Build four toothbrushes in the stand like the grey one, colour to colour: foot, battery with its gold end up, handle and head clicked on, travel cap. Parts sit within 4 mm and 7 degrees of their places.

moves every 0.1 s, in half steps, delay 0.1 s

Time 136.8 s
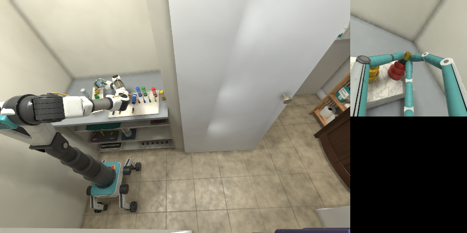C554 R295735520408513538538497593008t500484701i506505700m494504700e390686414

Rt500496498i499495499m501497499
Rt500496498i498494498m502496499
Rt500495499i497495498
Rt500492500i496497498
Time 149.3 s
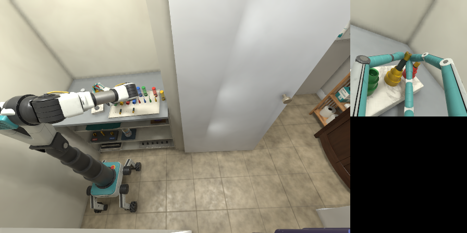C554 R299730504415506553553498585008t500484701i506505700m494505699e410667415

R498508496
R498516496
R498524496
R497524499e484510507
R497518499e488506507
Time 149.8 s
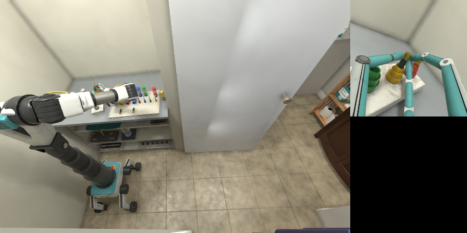C554 R299733504415506553553498585008t500484701i506505700m494505699e409669415

Re492502506
hold
hold
hold
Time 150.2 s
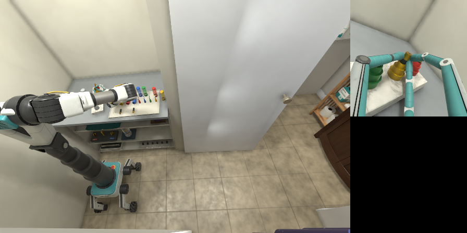C554 R299735504415506553553498585008t500484701i506505700m494505699e408669416

Rt500493500i499497499m500498501
Rt500496498i499495497m500496501
Rt500496498i499494497m501495501
Rt500496498i499495498
Rt500493499i498498499
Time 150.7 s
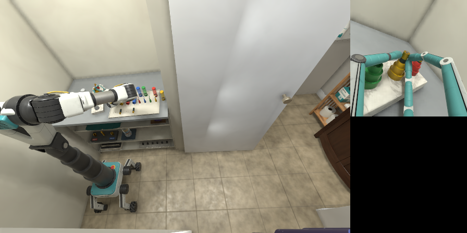C554 R299735504415506553553498585010t500478699i506502698m495503700e408669416

Rt500490501i498501501m499499500
Rt500489501i499503501m498501499
Rt500494501i499503501m497503499
Rt500499501m496505499
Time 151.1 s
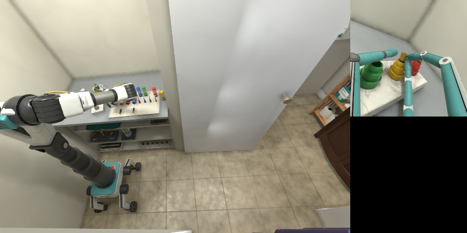C554 R299735504415506553553498585017t500466699i506501699m495502700e408669416

hold
Rm498502500
Rm501498500
Rm503497501
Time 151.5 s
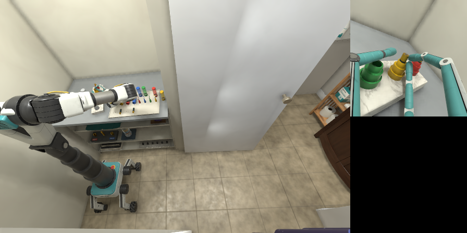C554 R299735504415506553553498585022t500465700i505503699m491506699e408669416

hold
Rm502498500
Rm502497500
Rt500502500
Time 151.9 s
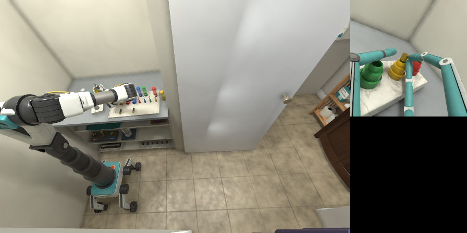C554 R299735504415506553553498585019t500465700i506503700m494504700e408669416

R508486492502500499500m500499500
R526466484t500502499
R550442474512494497500t500502499
R573424461525486493500
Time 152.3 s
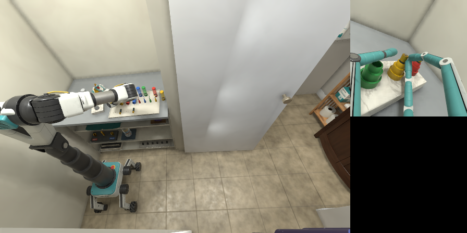C554 R300733503415506553553497585018t500467700i506503700m494503700e410668415

R587418450541474484500
R596422440550466474500e567412475
R600432434553460466500
R598444430554456459500
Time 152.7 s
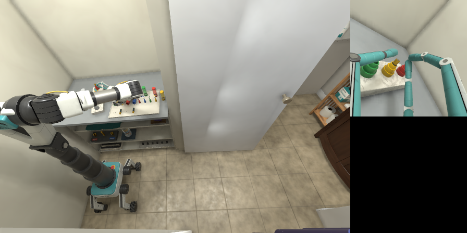C554 R315720494409504542539473588017t500469699i506503700m494503700e424653408

R594454430551454453500e554420459
R588464433550454450500e549432452
R583472435547454444500e545442447
R579478437544454441500e539444450
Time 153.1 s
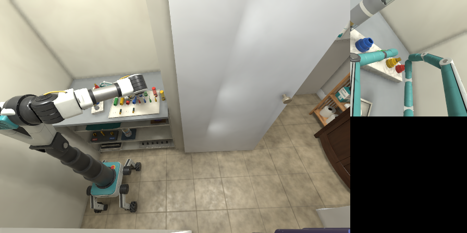C554 R328714483405517525511445583017t500469699i506503700m494503700e431643403

R576482440541454438500e535448450
R574488441537456435500e530446454
R573492442534456434500e525450458
R573498442533458431500e522452460
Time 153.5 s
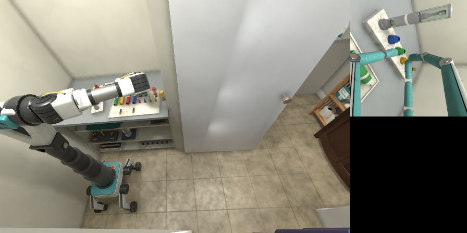C554 R343713470413549507466430562017t500469699i506503700m494503700e438631392

R570502441530458430500e518458461
R571508442528460429500e514468468
R570516441525460428500e512472473
R571524442524460426500
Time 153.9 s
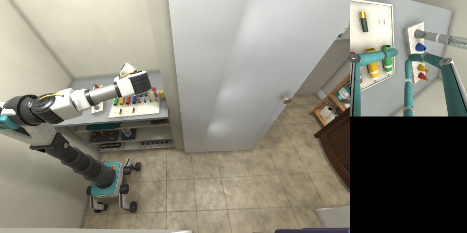C554 R357716460437578501428442538017t500469699i506503700m494503700e441625385

R575534443524460426500
R577546442524460426500
R576564445524462430500e506500489
R571580449522464436500
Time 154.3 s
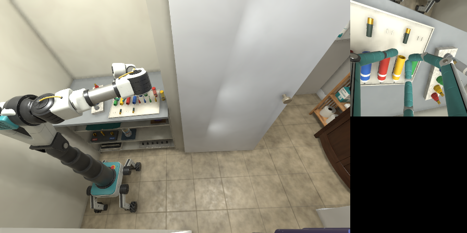C554 R372723451474596503405473513017t500469699i506503700m494503700e442622382

R558584459517472449500
R541578473
R522558486
R510532493
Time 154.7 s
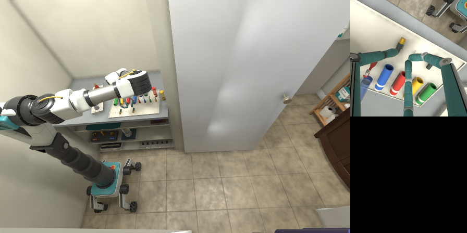C554 R383737445498599510400499498017t500469699i506503700m494503700e442625384

hold
hold
R497498497
hold
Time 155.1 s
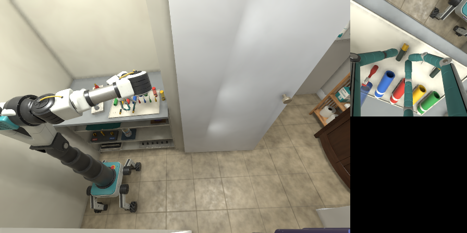C554 R384740445499599510400499498017t500469699i506503700m494503700e442625384

R497502497
R497516499501498497500
R499532498
R499544498e495524509
R499548498
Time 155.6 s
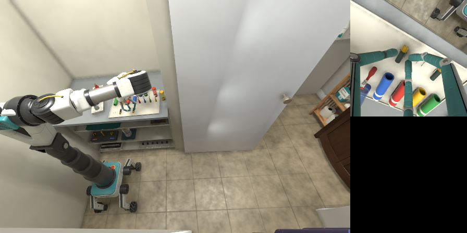C554 R384744445500599510400501497017t500469699i506503700m494503700e441626387

R498542496
R497532497
R497518499
hold
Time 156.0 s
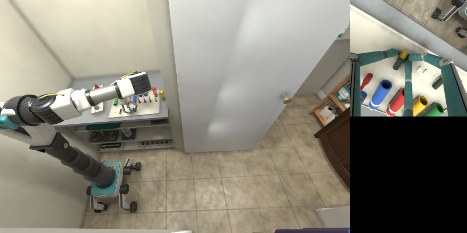C554 R384751445500599510400501497017t500469699i505503699m494503700e440629389

R499502498
Ri500502501m502501499
Ri501502501
Ri501503502
R499500498i502503502
R502496499i502504503m501500500
R504494498
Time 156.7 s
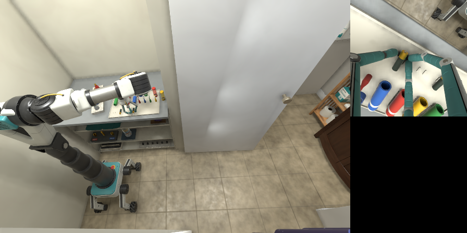C554 R384751445500599511400501497017t500469699i505503699m494504700e440629389

Rm500499500
hold
Ri502502501
Ri502502502m501500500
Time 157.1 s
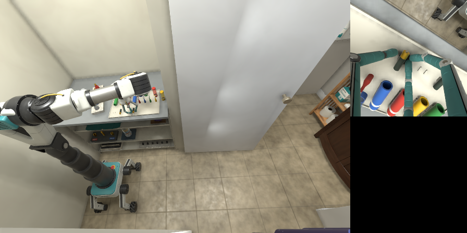C554 R385750445500599511400501497018t500469699i506505701m494503700e440629388

Ri502503502
Rt500507501
Rt500505502
Rt500506501i502503502
Rt500508500
Rt500509499i502504502
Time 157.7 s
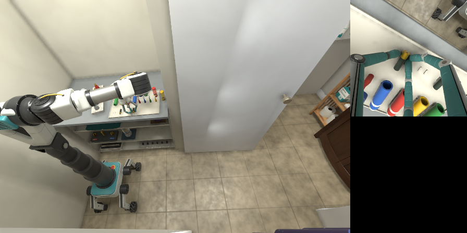C554 R385750445500599511400501497013t500476701i505506702m494503700e440629388

Rt500509499
Rt500510499
Rt500510498m501499499
Rt500512497
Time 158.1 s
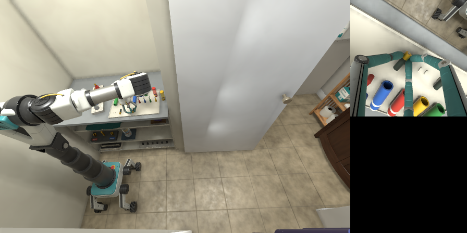C554 R385750445500599511400501497010t500482701i505507702m494504700e440629388

Rt500514496m502497498
Rt500514496i502503502m503495498
Rt500514495m504493497
Rm505490497
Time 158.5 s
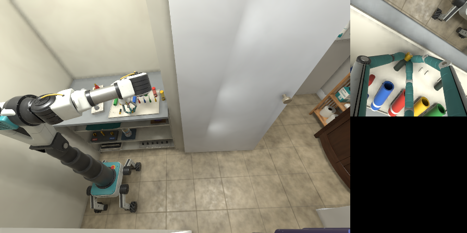C554 R385750445500599511400501497010t500485700i504509703m493506700e440629388

hold
hold
R495484498
R495470498
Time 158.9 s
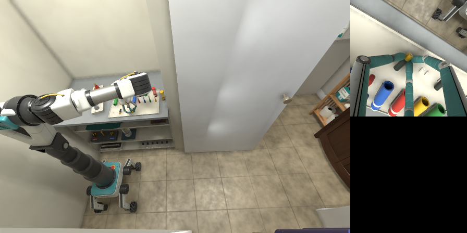C554 R385750445500599511400501497010t500486700i504510703m493506700e440629387

R496468500t500504500m502496499
Ri501500500m502495499
R497490499t500497502m500500501
Rm500501500
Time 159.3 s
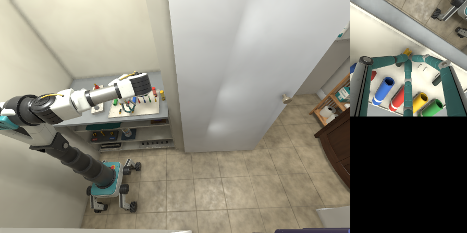C554 R385746445500599511400501497006t500491699i507511704m495501699e441628386

Rt500499500i500501501m500502500
hold
Rt500495499i503494498
Rt500495499i504494498
Rt500494499i503495498
